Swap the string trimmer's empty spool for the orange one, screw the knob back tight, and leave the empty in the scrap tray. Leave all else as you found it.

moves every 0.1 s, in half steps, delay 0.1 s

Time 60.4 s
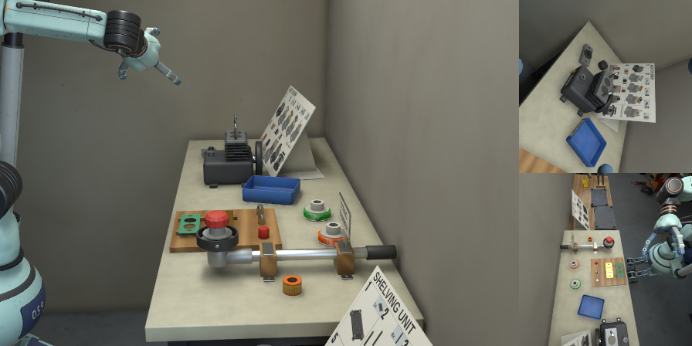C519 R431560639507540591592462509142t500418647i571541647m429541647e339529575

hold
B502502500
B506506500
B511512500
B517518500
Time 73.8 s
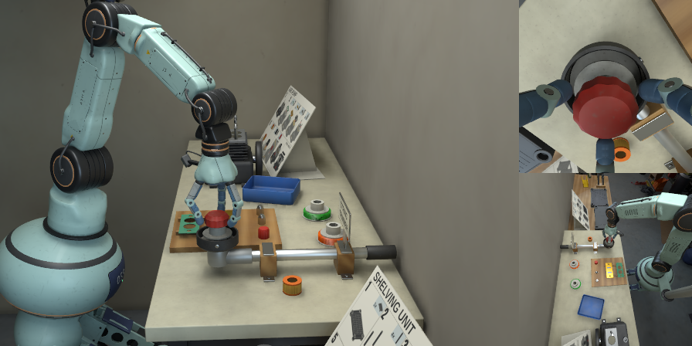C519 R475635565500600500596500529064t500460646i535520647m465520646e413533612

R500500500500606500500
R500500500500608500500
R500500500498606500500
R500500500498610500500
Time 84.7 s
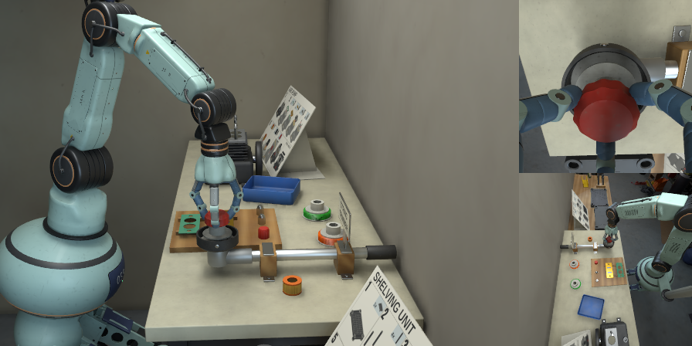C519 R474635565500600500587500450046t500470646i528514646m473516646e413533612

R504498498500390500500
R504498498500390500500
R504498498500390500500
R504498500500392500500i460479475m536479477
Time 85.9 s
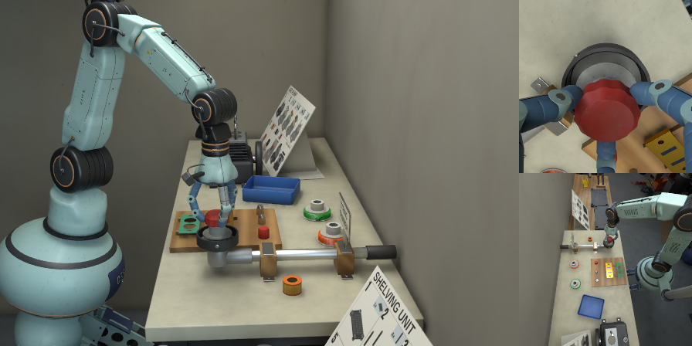C519 R475635565499600500452500588046t500470646i529515646m473516646e413533612

R500494500500478498500
hold
hold
R500494500500504500500t500524489i468483482m529483484
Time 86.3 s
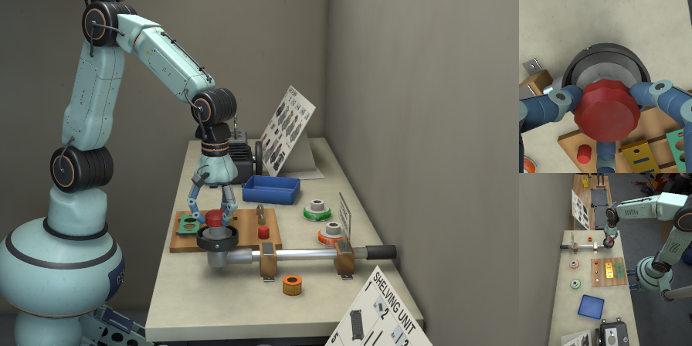C519 R475635565500600500436500577046t500470646i528515646m473516646e413533612

R500494500500506500500t500509497i488494496m511494496
R500494500500510500500t500499500i500501500m499500500
R500494500500522500500t500497500i502502500m497501500
R500496500500556500500t500495500i503502500m496502500
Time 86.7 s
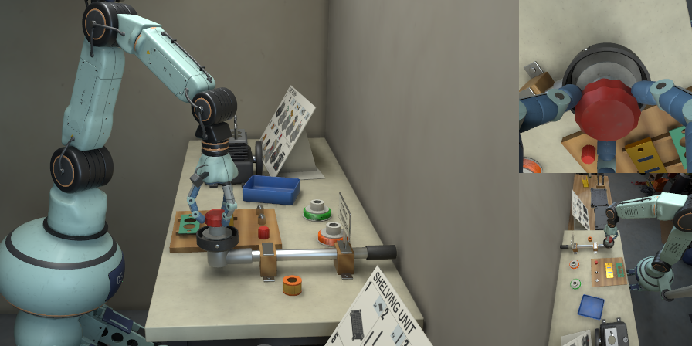C519 R475634565500600500442500581050t500469646i530516647m472518646e413533612

R500500502500590500500t500492500i505504500m494503500
R500502500500606500500i504503500m495502500
R500502500498608500500i502502500m497501500
R500502500500608500500
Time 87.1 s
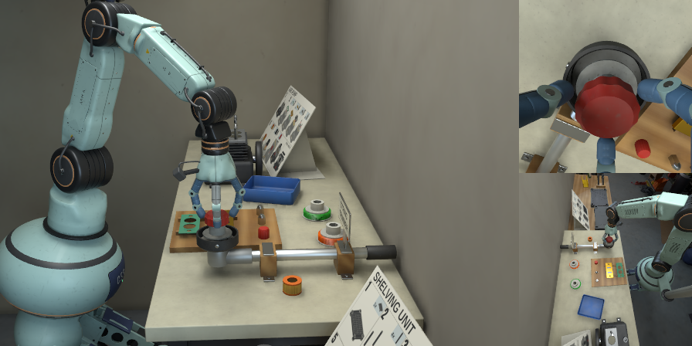C519 R475634565500600500505500600063t500461646i535519647m466520646e412533612

R500500500500606500500
R498500500500606502500
R500500500500606500500
R500502500500610500500
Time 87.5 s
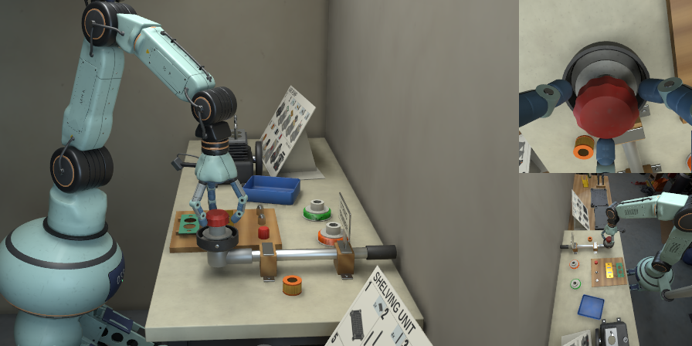C519 R475634565500600500576500565064t500460646i535520647m466520646e412533612

R500500500500610500500
R500500500500606500500
R500500500500606500500
R500502500500610500500
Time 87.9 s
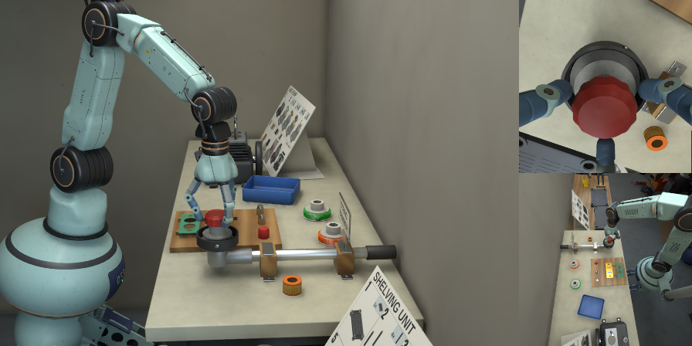C519 R475634565500600500599500488064t500460646i535520647m466520646e412533612

R500500500500608500500
R500500500500606500500
R500500500500608500500
R500500500500608500500
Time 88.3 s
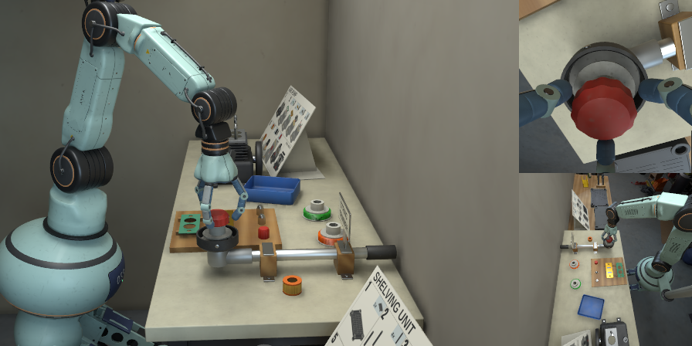C519 R475634565500600500558500419064t500460646i535520647m466520646e412533612

R500500500500608500500
R500500500498608500500
R500502500498608500500
R500500500500606500500
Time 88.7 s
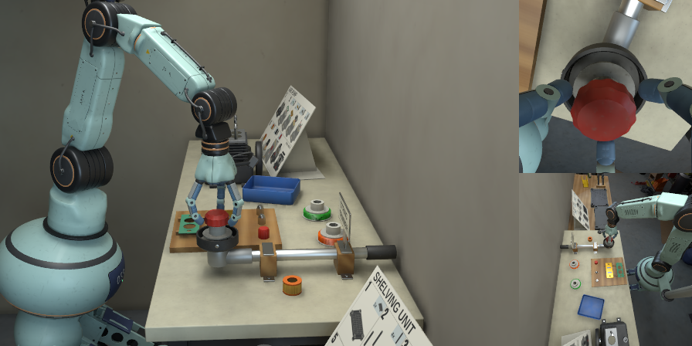C519 R475634565500600499480499402064t500460646i535520647m466520646e412533612

R500500500500608500500
R500500500500606500500
R500502500500608500500
R500500500500608500500
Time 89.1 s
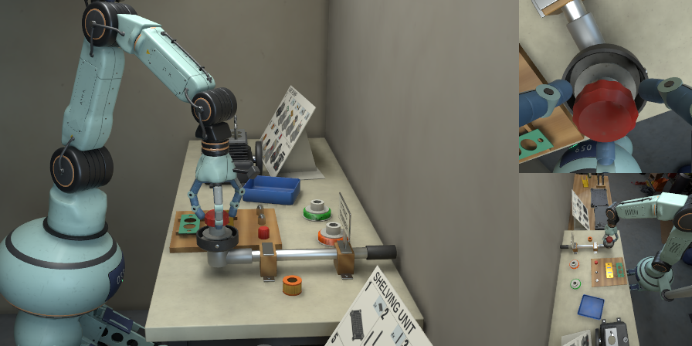C519 R475635565500600500415500448064t500460646i535520647m466520646e413533612

R500500500500606500500t500504501i495498500m504498501
R500500500498610500500
R500500500498602500500t500504500i495497500m504497500
R500500502500560500500t500506500i496497500m505497500
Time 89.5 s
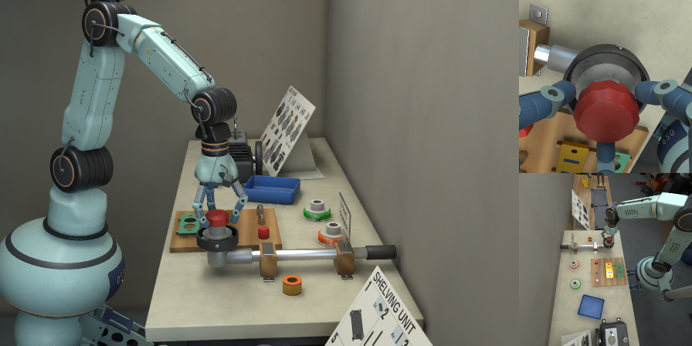C519 R475635565500600499404500526057t500464647i531518647m469519647e413533612

R500500500500522500500t500506500i496497500m505497500
R500500500t500505500i499500500m505497500
Rt500501499i498500499m502499499
R500502500500492500500t500513495i483491493m517490493
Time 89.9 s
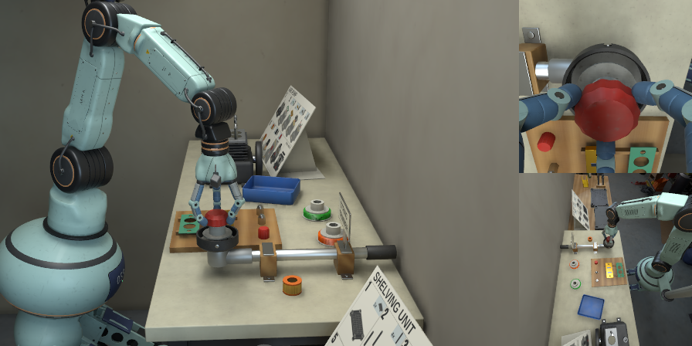C519 R475635565500600499410501544050t500468647i530517647m471517647e412533612

R500502500502454500500t500525489i468482483m531482483
R500500500502412500500t500533484i460477474m540477473
R500498500500394500500t500532484
R500498500500388500500
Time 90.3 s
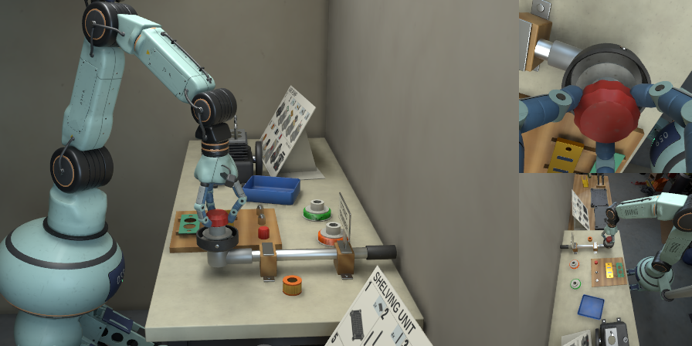C519 R475635565500600500400500501046t500471646i527516646m472516646e413533612

R500498500500390500500
R500498500500390500500m540478473
R500498498500392500500
R500498498500392500500
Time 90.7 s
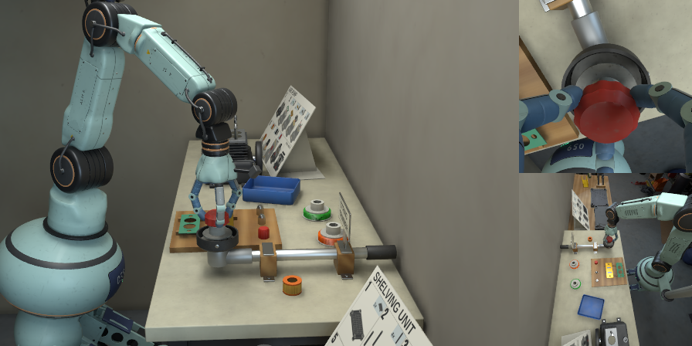C519 R475635565500600500426500433046t500471646i527516646m472515646e413533612

R500498498500390500500
R500498498500388500500
R500498496500388500500
R500498496500390500500
